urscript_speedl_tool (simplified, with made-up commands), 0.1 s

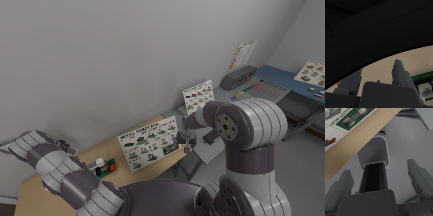R 125 604 303, 0 100 0, 100 0 1, 94. L -649 747 328, 1 99 15, 100 -2 4, 50. Base. Camera 872, 0 69 72, 100 0 0

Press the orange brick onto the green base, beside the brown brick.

right: speedl(in_tool([0.000, 0.000, 0.000, 0.00, 0.00, 0.00]), a=5)
right: rq_move(0)
left: speedl(in_tool([-0.097, -0.199, 0.096, 0.08, 0.10, -0.65]), a=5)
left: rq_move(120)
set_base([0.000, 0.000, 0.00])
